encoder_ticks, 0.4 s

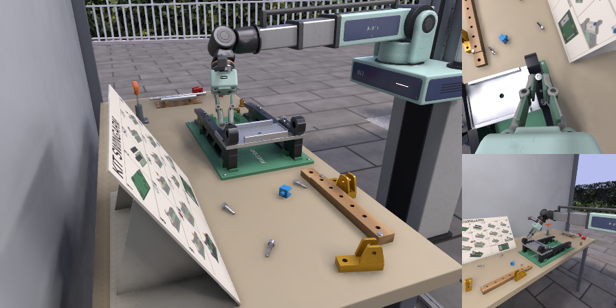R joints -3 88 104 104 38 -77 -77, 754 170 933, 16 61 -78, 96 -26 0, 12. Torso joints 642. Base. Camera 1010 989 1237, -28 -86 -43, -95 32 -3
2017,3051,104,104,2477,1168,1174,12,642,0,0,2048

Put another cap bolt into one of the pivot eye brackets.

2018,3054,103,103,2471,1162,1176,0,641,0,0,2048
